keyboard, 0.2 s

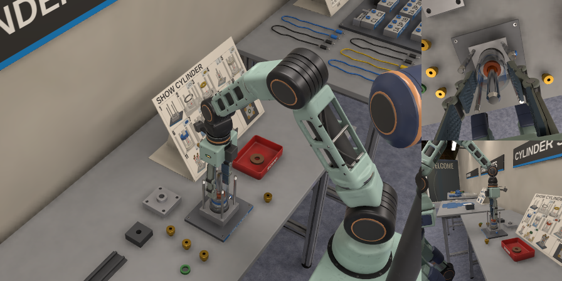R 14 1159 1084, 1 100 1, 57 -1 82, 55. Camera 1289, -1 67 74, 100 1 0

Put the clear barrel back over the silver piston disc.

> z15
